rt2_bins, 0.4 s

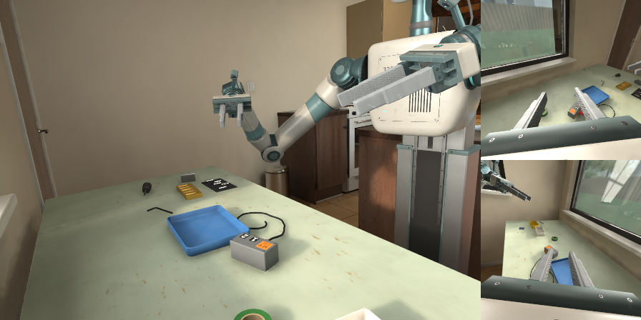R 587 -300 279, 60 72 -34, 77 -63 2, 40. L 652 157 340, 71 -60 -37, -61 -79 10, 72. Camera 1127 466 380, -58 -78 -23, -79 61 -8

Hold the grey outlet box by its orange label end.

0 134 161 94 113 151 100 176 147 112 76 148 112 97 112
